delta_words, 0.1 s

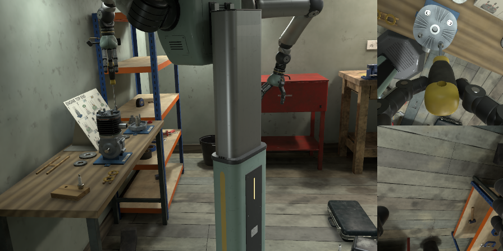R 419 394 1838, -23 96 13, -96 -21 -18, 117, tips 0 -68 145, 23 67 147, 0 67 147, -23 67 147. L -363 159 1616, -1 100 0, -20 0 98, 25, tips 0 24 144, 23 -84 143, 0 -19 146, -23 -80 144. Base. Camera 596, -1 27 96, 100 5 0

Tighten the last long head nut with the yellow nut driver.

R right 0 open 1t500499500i500499500m500500500r500499500 L up 1 ccw 3 close 15t500474489i500503502m500538478r500502500
